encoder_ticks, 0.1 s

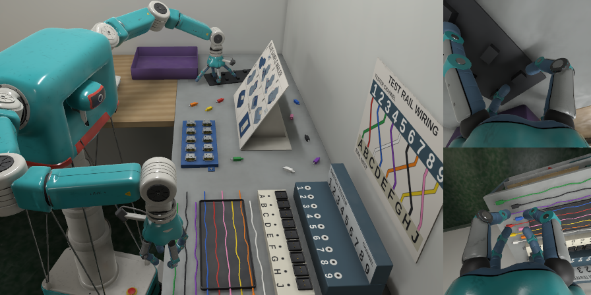R joints 73 71 -65 74 94 -92 -28, 523 -451 167, -1 0 -100, 68 73 0, 33, tips 0 -23 123, 22 0 123, 0 23 123, -23 0 123. L joints 45 89 -77 55 -64 63 -89, 353 728 13, 1 0 -100, 49 -87 1, 40, tips 0 27 111, 94 0 110, 0 -27 111, -94 0 110. Torso joints 497. Base. Camera 761 -992 870, -17 80 -58, 97 22 2
2878,2856,1310,2895,3115,999,1731,33,0,-23,123,22,0,123,0,23,123,-23,0,123,2561,3056,1166,2678,1315,2769,1033,40,0,27,111,94,0,110,0,-27,111,-94,0,110,497,0,0,2048

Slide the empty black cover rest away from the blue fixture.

2878,2856,1311,2896,3115,999,1731,33,0,-23,123,22,0,123,0,23,123,-22,0,123,2563,3063,1167,2686,1314,2771,1036,40,0,26,111,96,0,109,0,-27,111,-95,0,109,497,0,0,2048
